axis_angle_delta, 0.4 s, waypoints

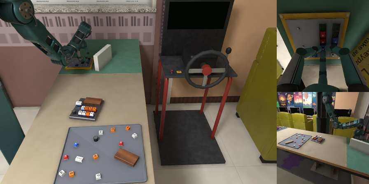R 425 296 843, 0 0 -100, 40 -92 0, 6, tips 0 -13 152, 13 7 152, -5 3 151. Base. Camera -61 -949 1495, 50 64 -58, 79 -62 1

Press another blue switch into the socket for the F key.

position: 0.0 -0.1 -0.8; rotation: -0.91 0.40 -0.13 0.1; gripper: 0.0; thumb: 0.0 0.4 -0.2; index: -0.4 -0.1 -0.2; middle: 0.2 -0.2 -0.1
base: 0.0 0.0 0.0
